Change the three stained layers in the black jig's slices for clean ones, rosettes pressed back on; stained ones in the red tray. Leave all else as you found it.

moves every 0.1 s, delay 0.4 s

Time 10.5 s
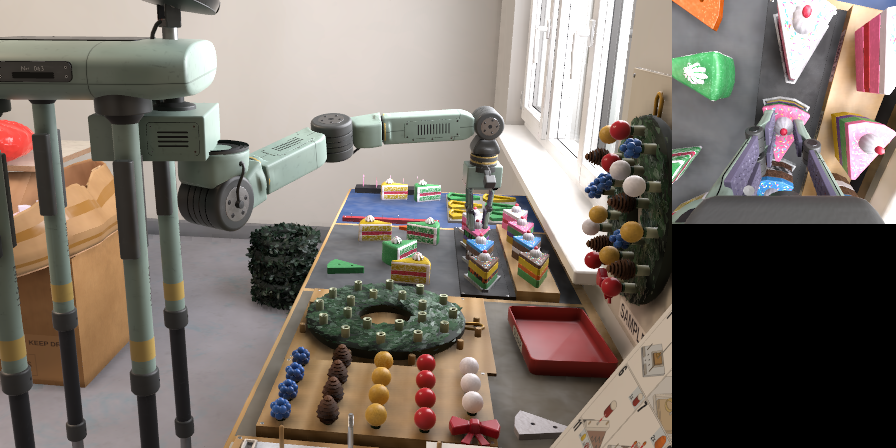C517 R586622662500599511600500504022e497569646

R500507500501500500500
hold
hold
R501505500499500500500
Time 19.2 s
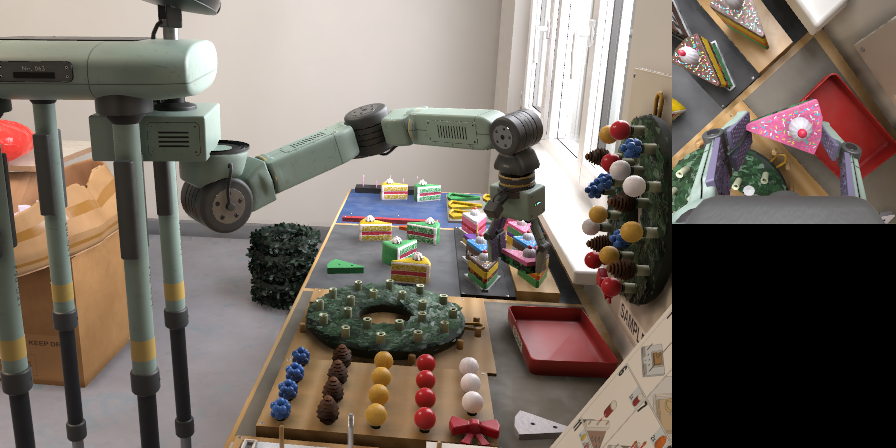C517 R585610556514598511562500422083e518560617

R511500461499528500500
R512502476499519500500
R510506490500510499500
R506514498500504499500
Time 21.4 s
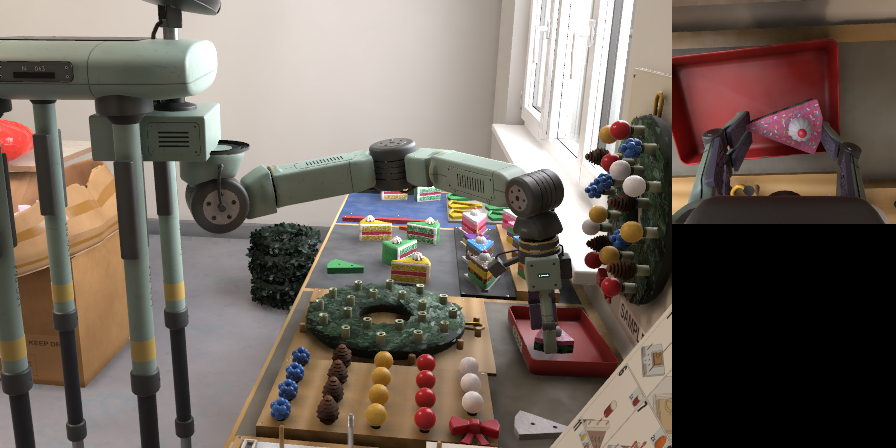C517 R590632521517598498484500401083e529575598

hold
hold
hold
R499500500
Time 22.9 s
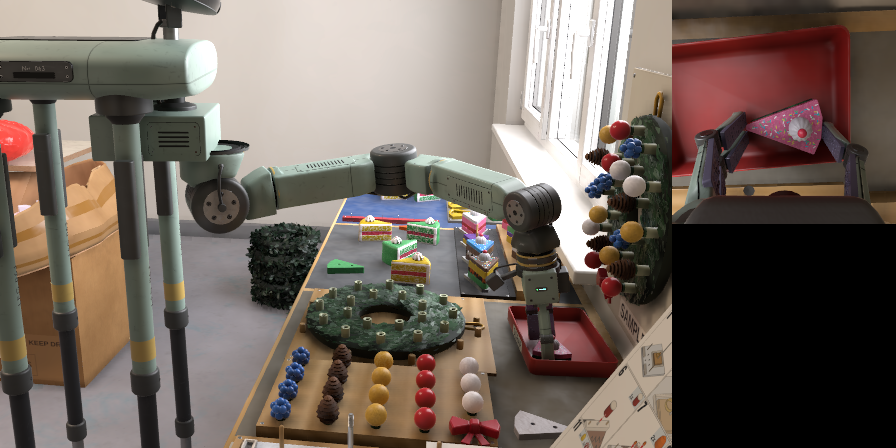C517 R590636521517598498484500401091e529577598

R500495500
hold
hold
R500500500500500500486
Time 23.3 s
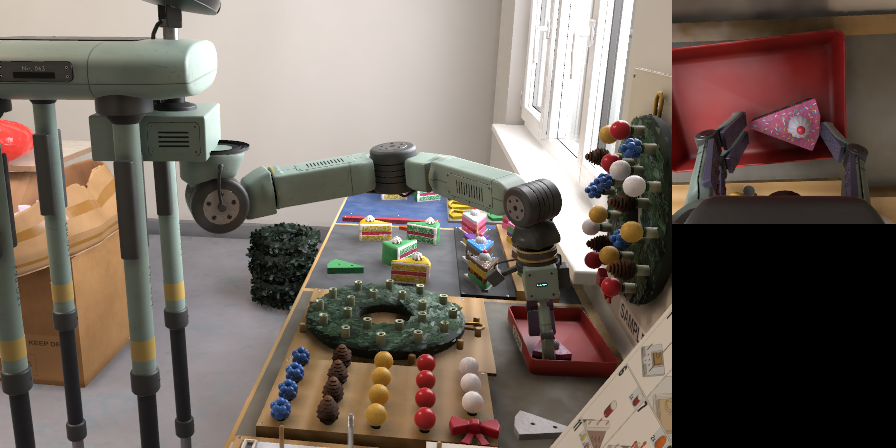C517 R590634521517598497484500401091e529576598

hold
hold
hold
hold
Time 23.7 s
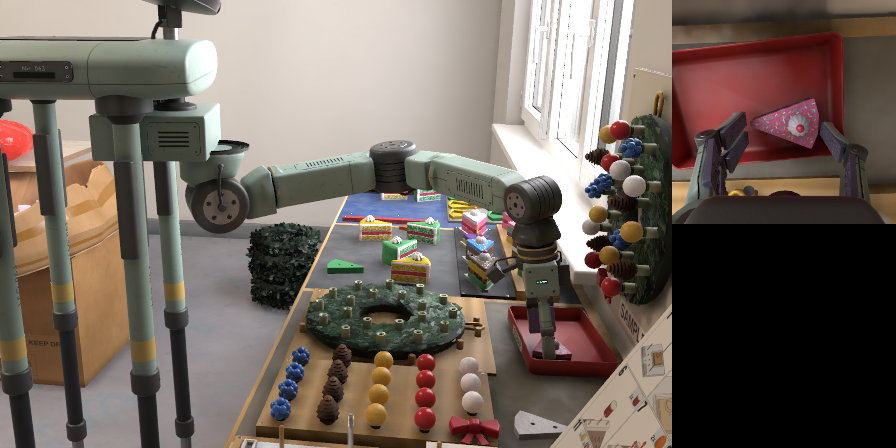C517 R590633521517598497484500401091e529575598

hold
R500499500500500500493
R500496500500500500504
R500491500
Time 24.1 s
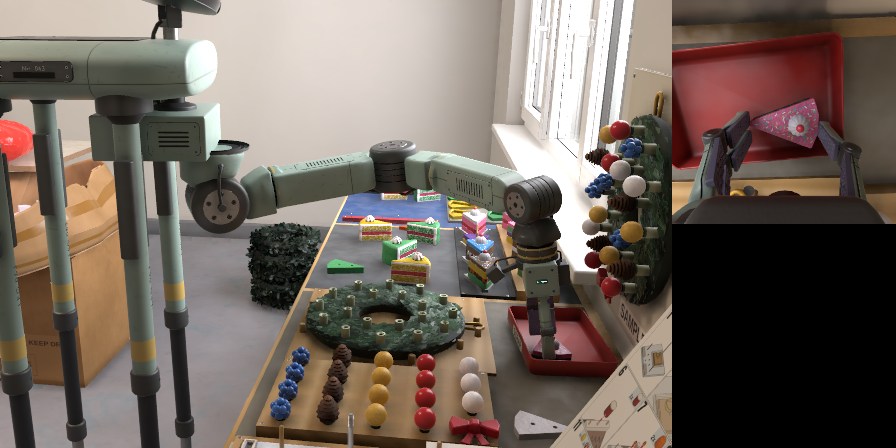C517 R589633521517598497484500401083e529575598

R500483499
R500476499
R500479500
R500486501
R500494500
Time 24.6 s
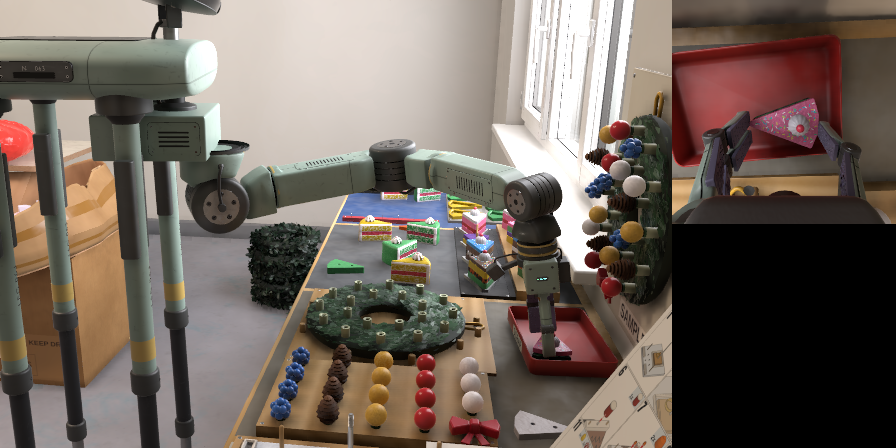C517 R590631521517598497484500401083e529574598

R500498500
hold
hold
R498495503500497500500
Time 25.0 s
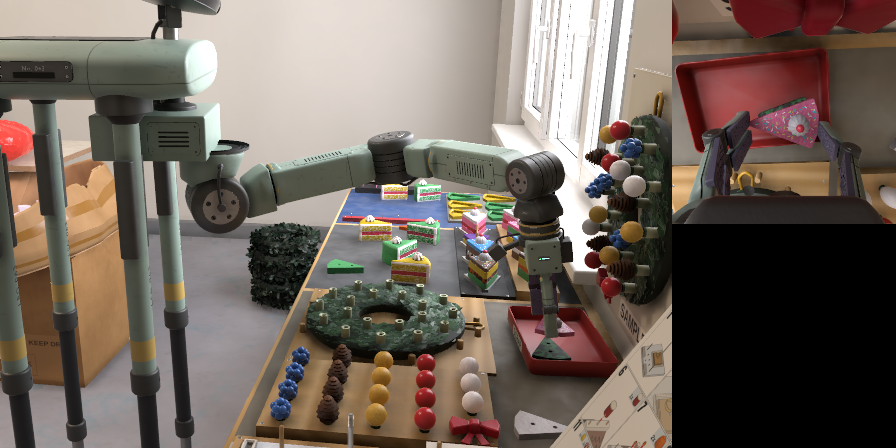C517 R589623521517598497484500401083e528570597

R495489507500491500500
R488479516500480500500
R481472526500469500500
R476476533500461500500
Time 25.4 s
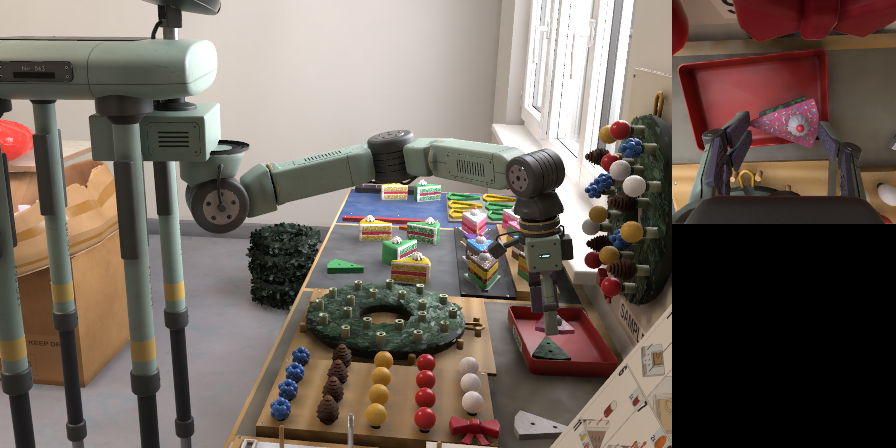C517 R589622521517598498485500401083e528570597

R473487536500457501500
R472496537500455501500
R473499536500455501500
R472500537500455501500
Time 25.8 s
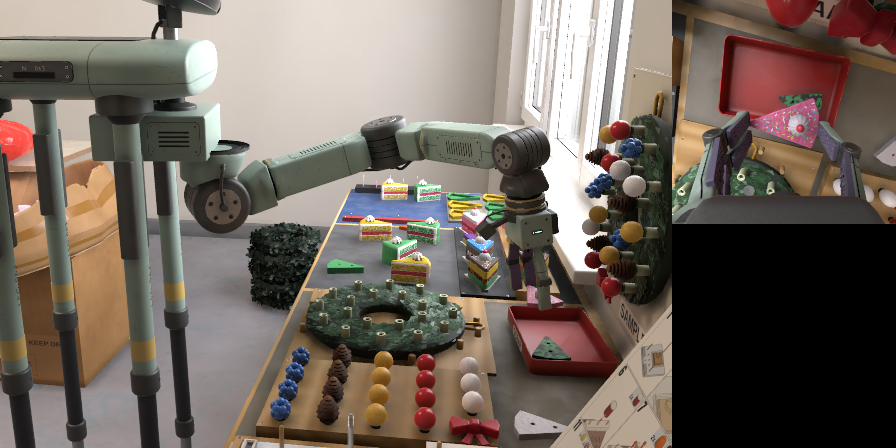C517 R583612530518598503520500402083e525564602

R472501536500456501500
R471501537500454501500
R472500536500455501500
R472500537500455501500
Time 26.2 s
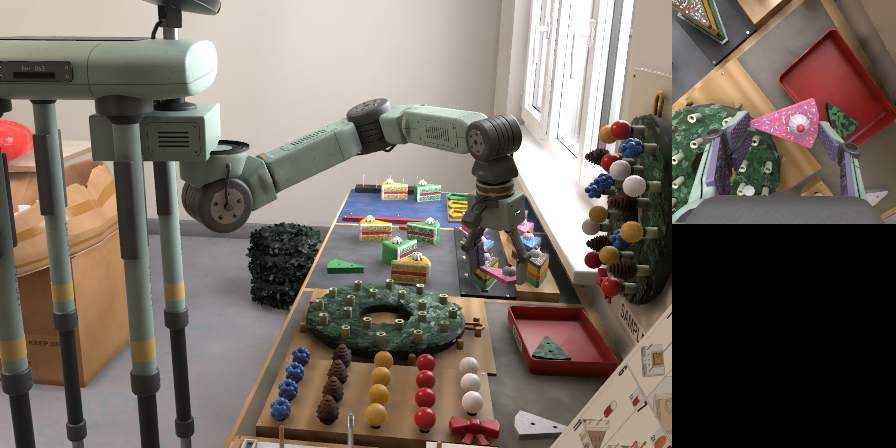C517 R571610545512598513576499435083e519557614

R472500536500455501500e477498528
R471500537500455501500e476505531
R471501536500455501500e472501530
R472501536500455501500e467495528
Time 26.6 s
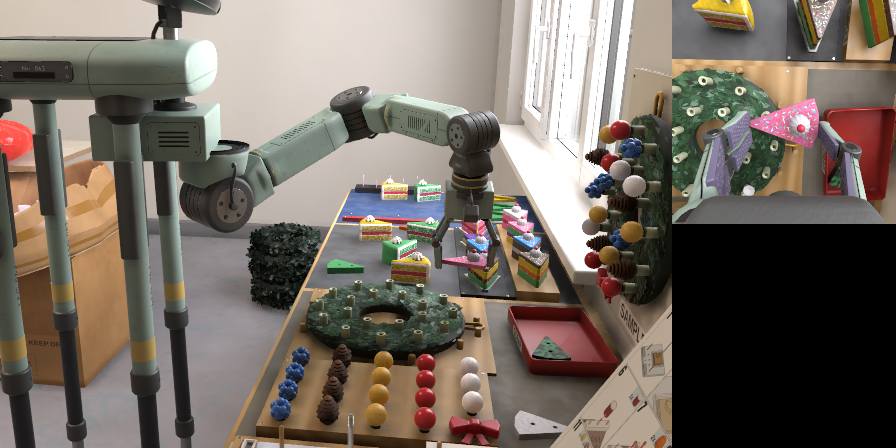C517 R559610561502599517600499497083e510552625

R472500535500455501500e467505530
R473500535500456501500e464508530
R473500535500456501500
R472500535500455501500e453499525
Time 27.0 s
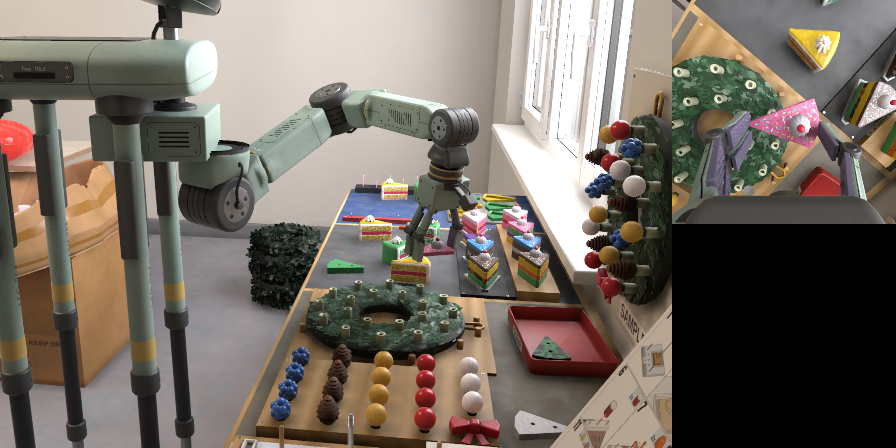C517 R546610576490599514579499561083e498552638

R472500535500455500500e453509525
R473500535500456501500e449507522
R473500536500455501500e443498515
R474500535500456501500e443500511
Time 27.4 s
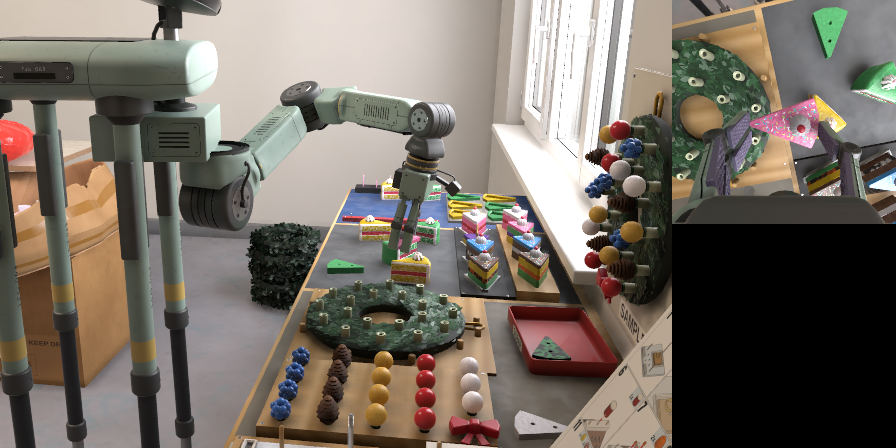C517 R534610592484599504524500597083e481552650

R473500534500457501500e445511511
R474500534500457500500e444508505
R475500533500458500500e442500498
R479500527500466501500
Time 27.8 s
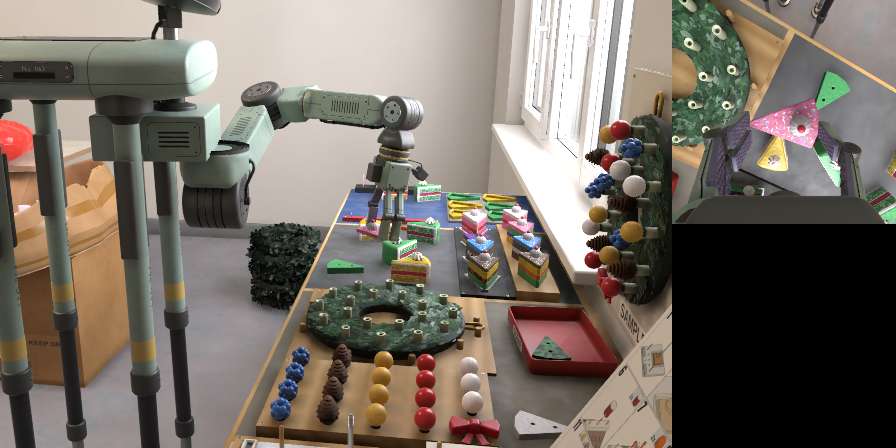C517 R521610607485599492457500590083e457554659

R484500521501473501500
R491500513501484501500
R497501505500494500500
R499505501500499500500
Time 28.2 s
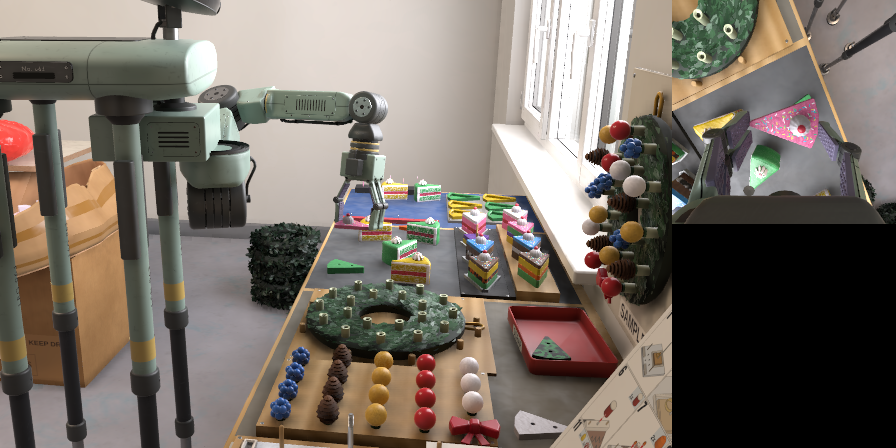C517 R510610622493598484412501547083e432556661

R500509500
R500509500
R500507500
R500504500
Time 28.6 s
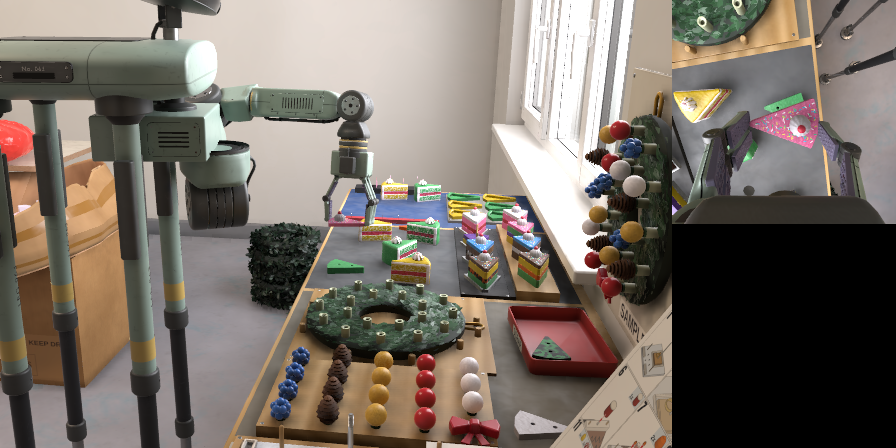C517 R507611626495598483404500528083e422555659

hold
hold
hold
R500504498
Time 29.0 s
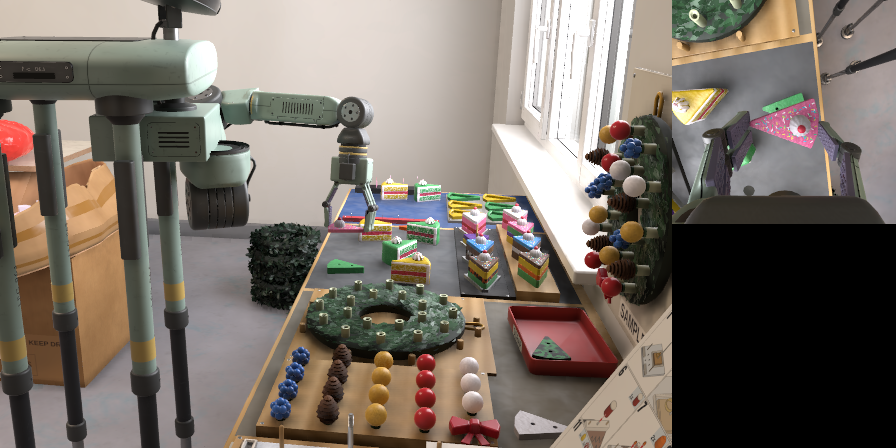C517 R507614626495598483404500528083e422556659

R500509496
R500519496
R500528498
R500531500
R500529501
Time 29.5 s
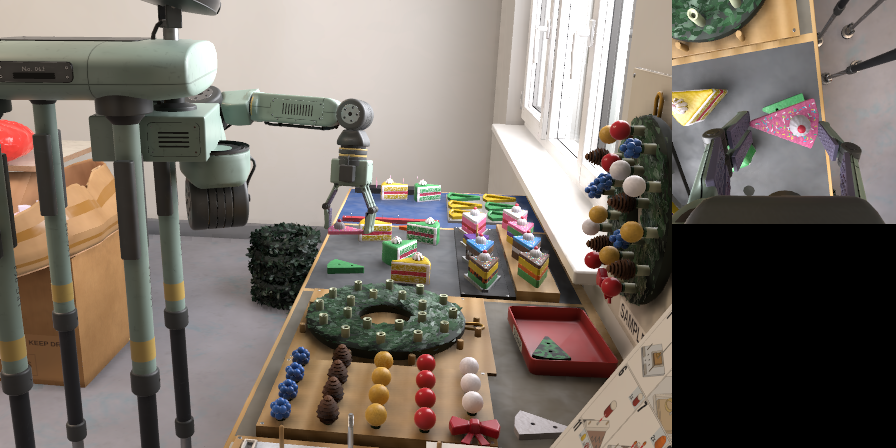C517 R507616626495598483404500528083e422556659

R499523500
R500517500
R500509500
R500504500
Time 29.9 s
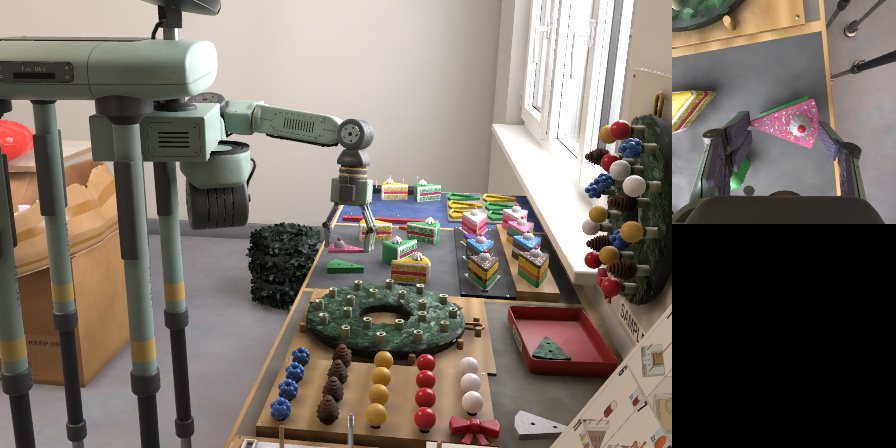C517 R507627625495598483404500528083e423560661

R500501500
hold
hold
R500500500500499500510
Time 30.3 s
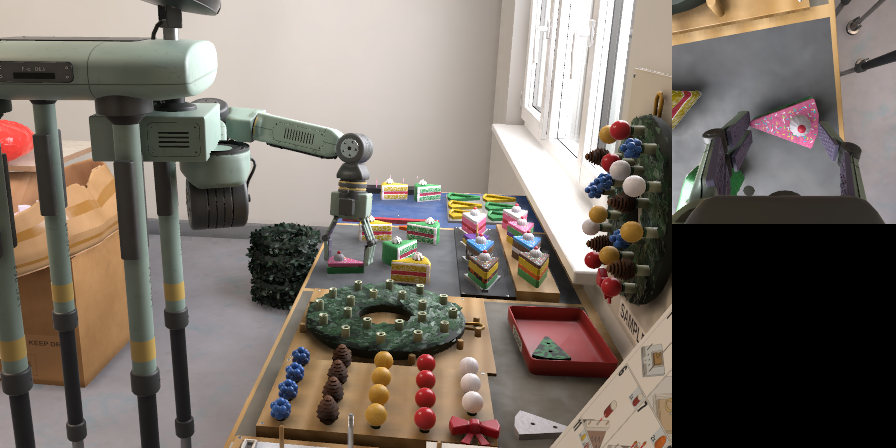C517 R507634625495598483404500528083e424563662

R500500500500499500508
R500500500500500500500
hold
R500502500503500499500
R500506499508500498500
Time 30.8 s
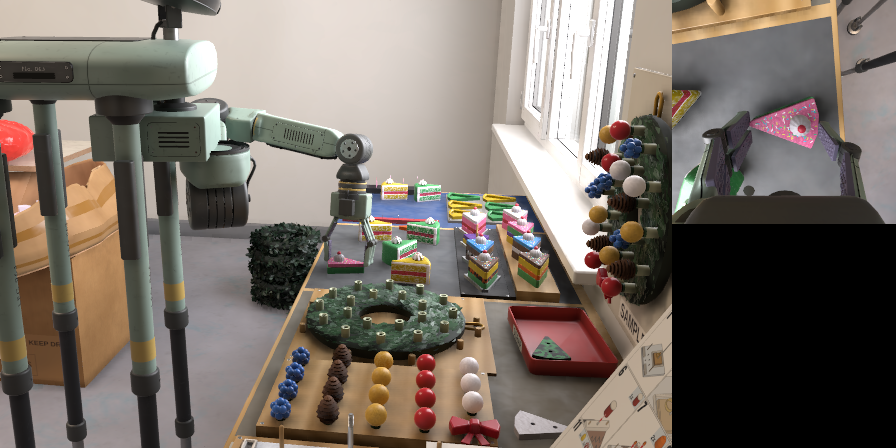C517 R507634625495598483404500528085e424563662

R499508498510500497500
R499508499510500497500
R500506500508500498500
hold
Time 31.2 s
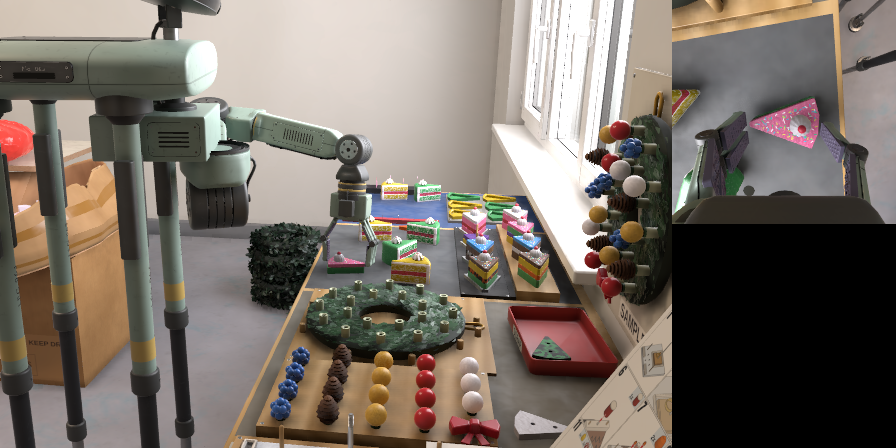C517 R507635625496599487404500528091e424563662

R500501500501500499500
hold
R500500500500500500486
hold
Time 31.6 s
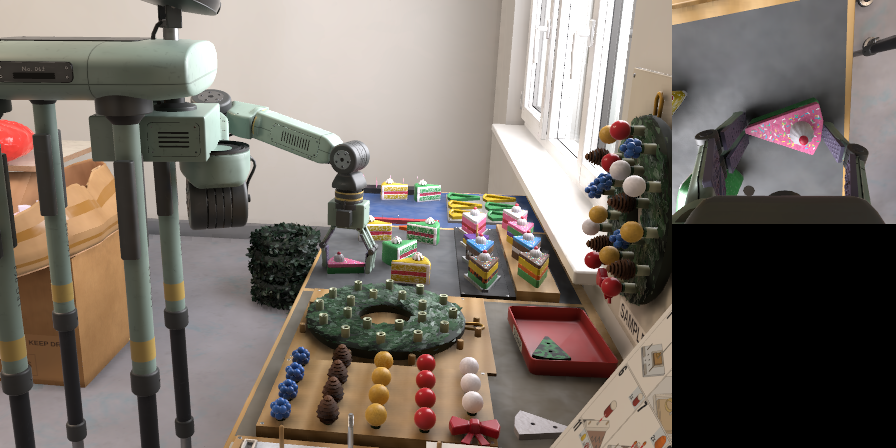C517 R507638624500600500404500528091e426558661

hold
hold
hold
hold
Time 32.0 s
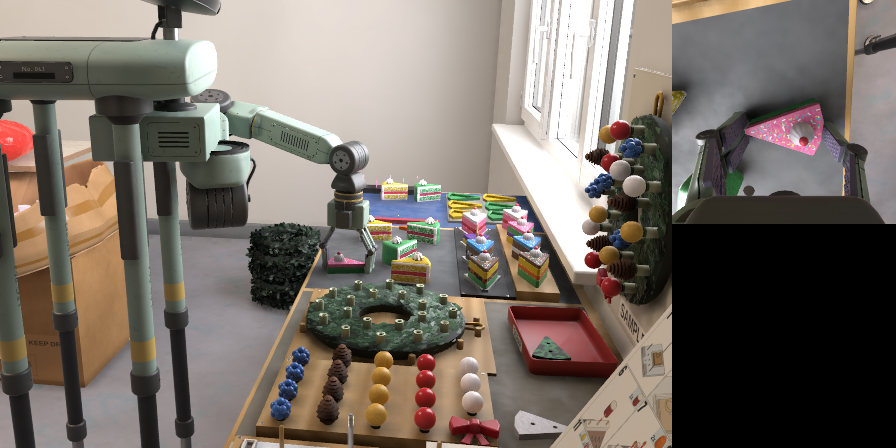C517 R507638624500600500404500528088e426558661

R500498500500500500493
R500494500500500500504e498501500
R500487500e497507502
R500477500e496511503
R500476500e497504501
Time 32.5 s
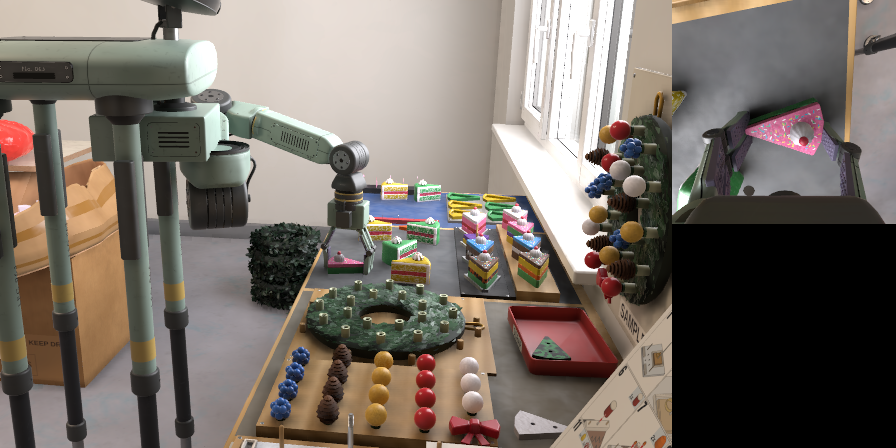C517 R507638624500600500404500528083e426558661

R500482499e499497499
R500490500e500497499
hold
hold
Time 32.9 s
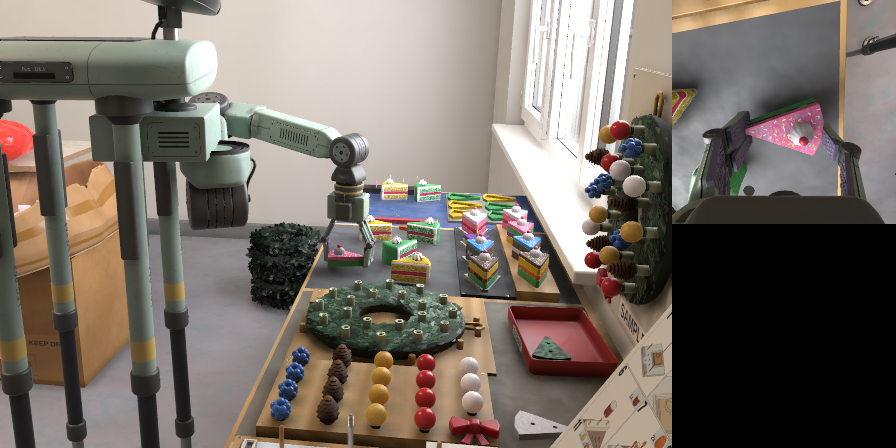C517 R507632625500600500404500528083e424561661

R500500500
hold
R500498500
R500495500
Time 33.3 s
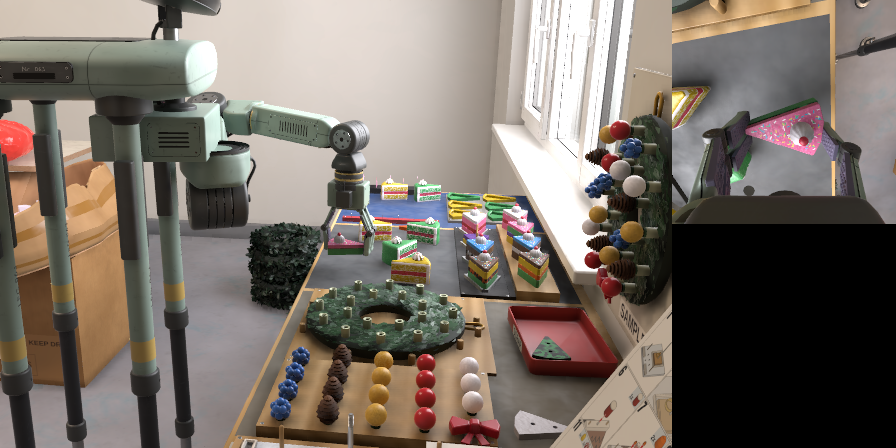C517 R506626624500600500404500528083e424560661

R500487500
R500476500
R504471502500502500500
R509475504500505500500
R520483508500510501500
